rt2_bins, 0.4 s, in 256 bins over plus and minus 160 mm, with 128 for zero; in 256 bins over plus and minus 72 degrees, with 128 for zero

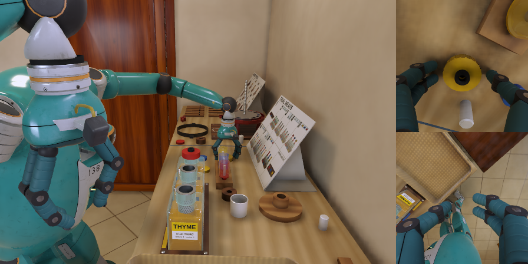R 303 -430 337, 1 -1 -100, -64 -77 0, 32, tips 0 -25 145, 12 24 146, -12 24 146. L 550 419 20, 0 -1 -100, -93 -37 0, 74, tips 0 46 145, 12 -45 146, -12 -45 146. Base. Camera 461 -728 544, -3 94 -34, 100 3 0

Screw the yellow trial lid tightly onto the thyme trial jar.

0 128 128 128 128 128 128 191 128 128 128 128 128 128 128 128 128 128 128 128 128 128 128 139 128 119 128 128 137 128 128 137 128 128 128 128
